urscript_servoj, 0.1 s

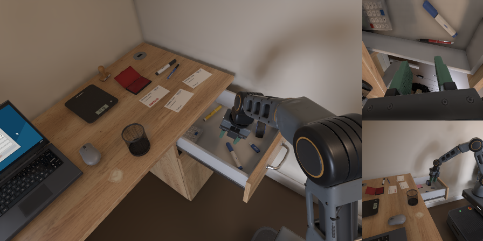R joints 37 21 107 19 44 25, 456 -248 191, 27 8 -96, -93 -24 -28, 42. Torso joints 275. Camera 203 193 887, 49 -43 -76, -77 -63 -13
servoj([0.6524, 0.3702, 1.8625, 0.3369, 0.7676, 0.4367])
rq_move(141)
set_torso([0.275])

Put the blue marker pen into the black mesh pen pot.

servoj([0.6200, 0.3939, 1.8247, 0.3024, 0.7872, 0.4862])
